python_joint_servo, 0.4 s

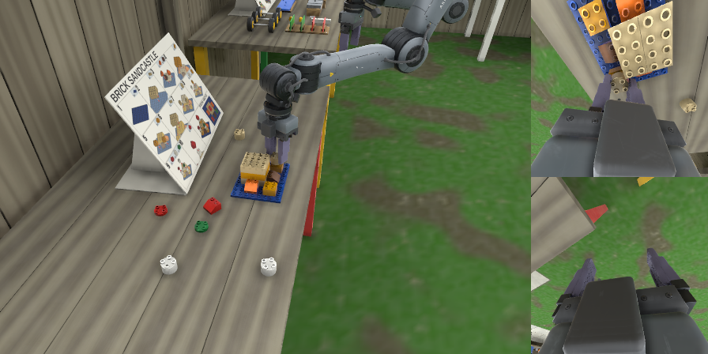R joints 9 -7 -40 97 3 -108 37, 390 38 140, 0 0 -100, 0 -100 0, 94. L joints 12 16 51 72 15 -92 12, 323 663 54, 0 0 -100, 99 -17 0, 31. Torso joints 487. Base. Camera -108 1413 660, 42 -67 -62, -85 -53 0
right.servo_j([0.166, -0.116, -0.692, 1.692, 0.055, -1.893, 0.648])
right.gripper.move(0.094)
left.servo_j([0.203, 0.281, 0.894, 1.261, 0.263, -1.608, 0.215])
left.gripper.move(0.031)
torso.move(0.487)
base.move(0.000, 0.000, 0.000)

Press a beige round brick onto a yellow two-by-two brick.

right.servo_j([0.165, -0.115, -0.691, 1.693, 0.055, -1.894, 0.647])
left.servo_j([0.203, 0.274, 0.897, 1.245, 0.265, -1.587, 0.218])
left.gripper.move(0.000)
